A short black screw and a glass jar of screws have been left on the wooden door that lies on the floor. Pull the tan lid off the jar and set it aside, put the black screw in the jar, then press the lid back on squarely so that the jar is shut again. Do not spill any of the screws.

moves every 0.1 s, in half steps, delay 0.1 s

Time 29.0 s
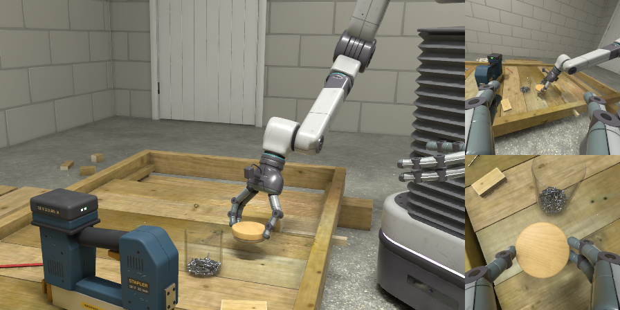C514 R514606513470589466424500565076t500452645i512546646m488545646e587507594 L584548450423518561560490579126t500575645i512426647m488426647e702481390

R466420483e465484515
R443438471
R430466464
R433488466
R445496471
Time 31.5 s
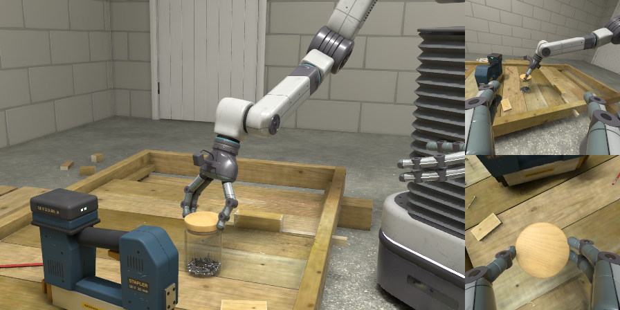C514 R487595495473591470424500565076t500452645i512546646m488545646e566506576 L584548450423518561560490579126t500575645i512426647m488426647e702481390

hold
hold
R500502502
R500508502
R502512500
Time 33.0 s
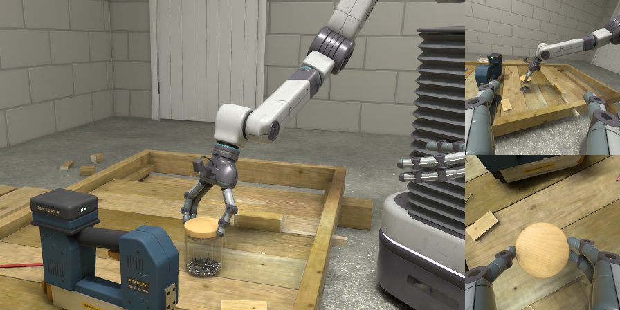C514 R487599495473591470424500565076t500452645i512546646m488545646e566506574 L584548450423518561560490579126t500575645i512426647m488426647e702481390

R502512502
hold
hold
R500510502
hold
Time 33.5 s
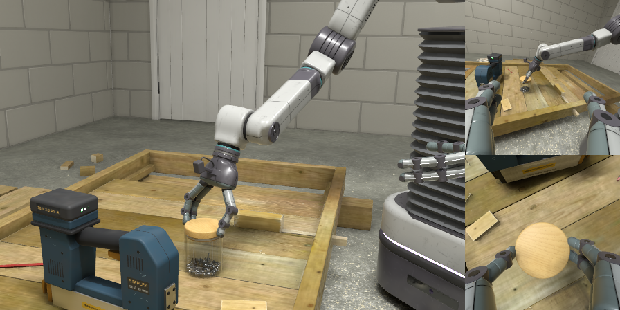C514 R487600495473591469424500565076t500452645i512546646m488545646e567507573 L584548450423518561560490579126t500575645i512426647m488426647e702481390

hold
hold
R502502502
R502498500t500520498i500484499m500485499
R500498500t500507500i500494500m500495500
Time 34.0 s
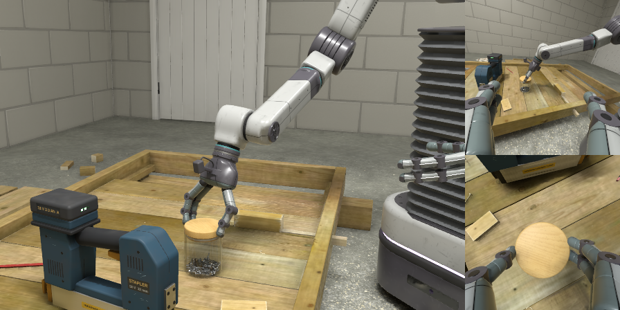C514 R487599495473591469424500565076t500452645i512546646m488545646e567507573 L584549450423518561560490579126t500575645i512426647m488426647e702481390

Rt500499500i500501500m500501500
Rt500499500i500501500m500501500
Rt500499500i500502500m500502500
Rt500498500i500502500m500502500
Rt500496500i500505500m500505500
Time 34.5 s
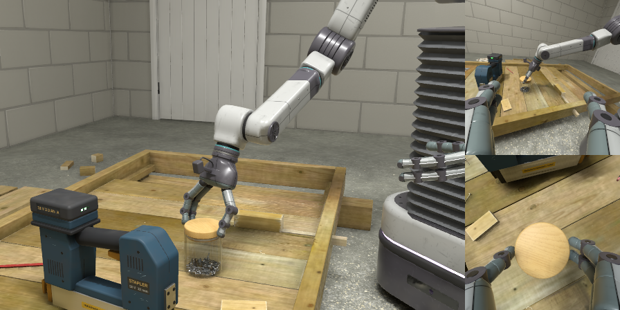C514 R487600495473591470424500565081t500450645i512548646m488547646e566507573 L584548450423518561560490579126t500575645i512426647m488426647e702481390

Rt500496500i500504500
Rt500498500
Ri500501500
R502494502i500501500m500501500
R507480505t500494500i500506500m500507500
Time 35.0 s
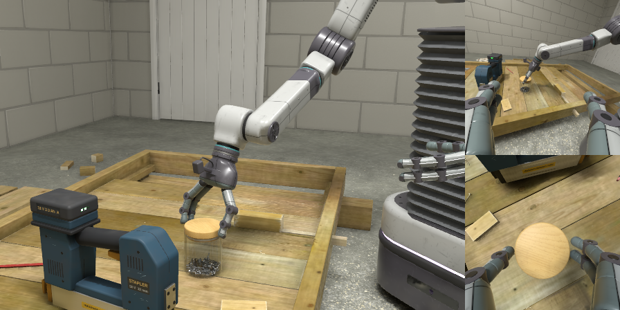C514 R487600495473591470424500565088t500446645i512552646m488552646e566507573 L584548450423518561560490579126t500575645i512426647m488426647e702481390

R511464513t500492500i500508500m500508500
R518444520496500502500e509492551
R521430526493500507500
R525428530487500513500
R527428530480500518500
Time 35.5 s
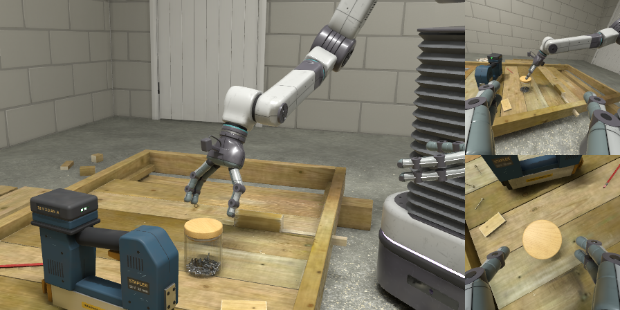C514 R491587499470589466424499566103t500439645i512560646m488559647e569505584 L584548450423518561560490579126t500575645i512426647m488426647e702480390

R525432528476500520500
R523434526474500523500
R520442524476498520500
R518450520478498518500
R514460517483500514500e535490529
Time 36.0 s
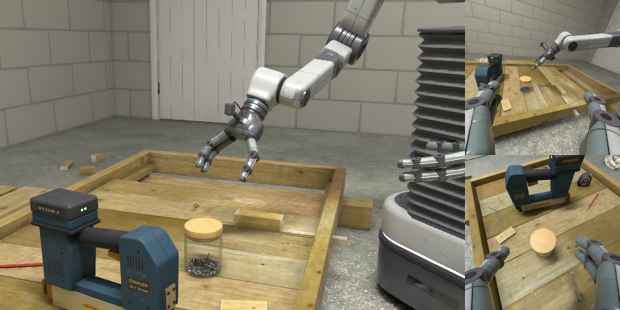C514 R497570505455574449424499565104t500439645i512560646m488559646e583501603 L584548450423518561560490579126t500575645i512426647m488426647e702481390

R511472511489500511500e524492518
R505484506495500507500
hold
hold
hold
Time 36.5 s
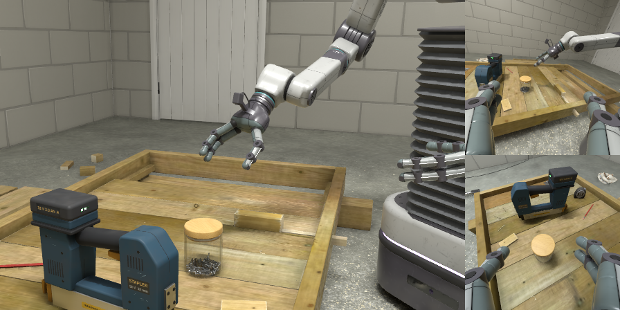C514 R498565507451567444424499565104t500439645i512560646m488559646e589499608 L584548450423518561560490579126t500575645i512426647m488426647e702480390

hold
hold
hold
hold
hold
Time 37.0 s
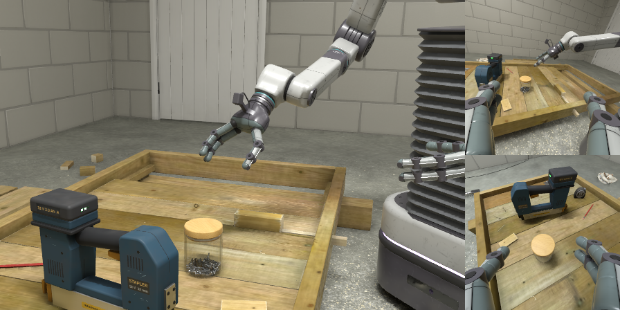C514 R498565507451567444424499565104t500439645i512560646m488559646e589499608 L584548450423518561560490579126t500575645i512426647m488426647e702481390

hold
hold
hold
hold
hold
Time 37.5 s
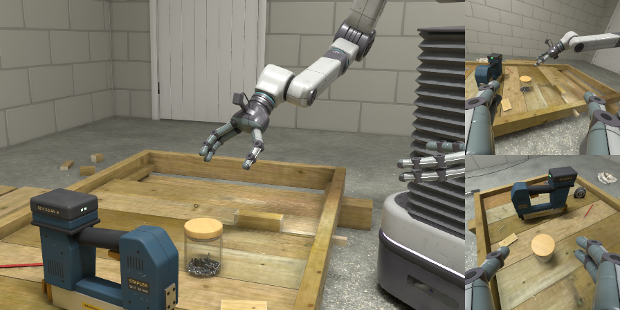C514 R498565507451567444424499565104t500439645i512560646m488559646e589499608 L584548450423518561560490579126t500575645i512426647m488426647e702481390

done
